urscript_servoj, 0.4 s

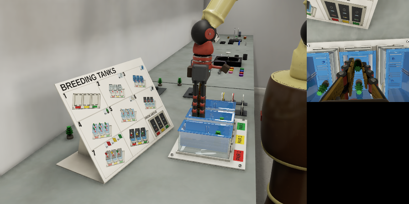R joints -38 12 37 98 1 33 38, 433 315 96, 0 1 -100, -1 -100 -1, 19. Torso joints 277. Base. Camera 299 1265 479, 29 -89 -34, -95 -31 -1
servoj([-0.6585, 0.2014, 0.6393, 1.7092, 0.0114, 0.5813, 0.6565])
rq_move(219)
set_torso([0.277])
set_base([0.000, 0.000, 0.0000])

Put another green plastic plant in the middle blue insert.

servoj([-0.6554, 0.2225, 0.6446, 1.6974, 0.0161, 0.5765, 0.6494])
rq_move(236)
set_base([0.000, 0.000, -0.0003])
